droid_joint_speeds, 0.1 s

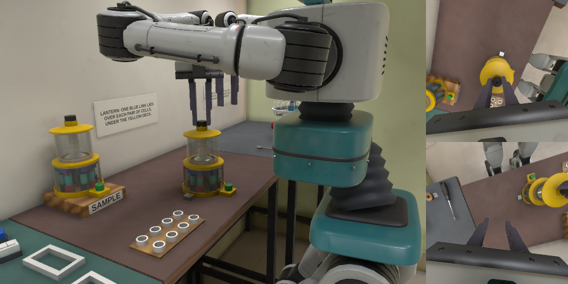R joints 122 51 -106 112 -68 91 85, 402 -219 233, 0 0 -100, 43 90 0, 48. L joints 99 14 -82 102 -79 98 -153, 372 1 207, 0 0 -100, -89 -46 0, 27. Torso joints 307. Base. Camera -83 740 367, 48 -84 -25, -87 -49 -2

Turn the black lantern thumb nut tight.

[0.00, 0.00, 0.00, 0.00, 0.00, 0.00, 0.00, 0.62, 0.02, 0.00, -0.03, -0.03, 0.00, -0.02, 0.29, 0.71, 0.000, 0.000, 0.000, 0.00]
